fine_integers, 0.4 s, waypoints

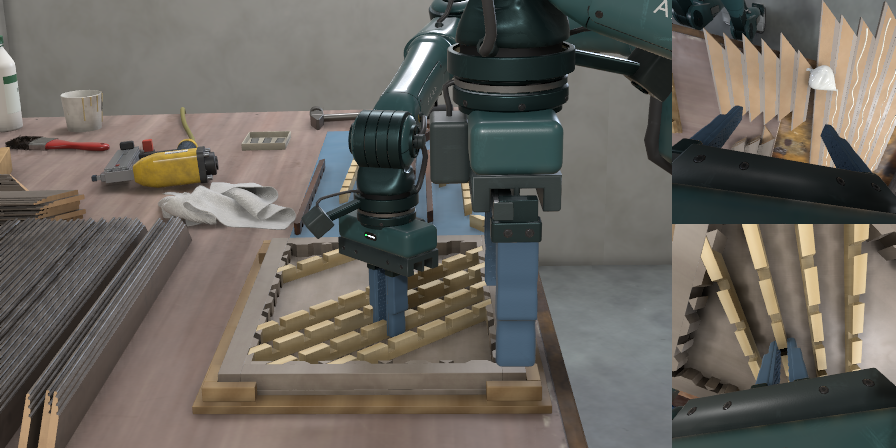R 417 -112 30, 0 0 -100, 70 -71 0, 11. L 328 420 266, 0 -1 -100, 1 100 -1, 110. Base. Camera 377 1043 516, 8 -95 -30, -100 -7 -4
41708,-11198,3049,29036,11953,38,1125,32786,41969,26609,132,31385,-123,11000,0,0,0

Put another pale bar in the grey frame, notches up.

41703,-11208,2973,29033,11946,43,2625,32797,41966,26609,133,31387,-122,11000,0,-7,0
